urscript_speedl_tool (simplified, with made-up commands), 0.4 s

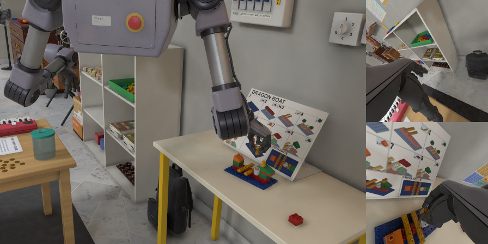R 320 535 1188, 1 100 2, 99 -1 -12, 9, tips 15 35 124, 22 60 125, 5 58 125, -12 42 58, -27 39 53. L -498 428 1496, 0 100 0, -10 0 -99, 96, tips 15 12 123, 26 -105 124, 5 -106 125, -16 -106 122, -40 -102 103. Base. Camera 647, 2 34 94, 100 -5 0

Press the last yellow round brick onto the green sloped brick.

right: speedl(in_tool([-0.081, 0.077, 0.018, 0.00, 0.00, 0.64]), a=5)
right: rq_move(255)
right: set_thumb([0.002, 0.014, -0.002])
right: set_index([0.000, -0.007, -0.001])
right: set_middle([0.000, -0.004, -0.002])
right: set_ring([0.000, 0.002, -0.004])
right: set_little([0.000, 0.003, -0.005])
left: speedl(in_tool([0.000, 0.000, 0.000, 0.00, 0.00, 0.00]), a=5)
left: rq_move(0)
left: set_thumb([0.000, 0.000, 0.000])
left: set_index([0.000, 0.000, 0.000])
left: set_middle([0.000, 0.000, 0.000])
left: set_ring([0.000, 0.000, 0.000])
left: set_little([0.000, 0.000, 0.000])
set_base([0.000, 0.000, 0.000])
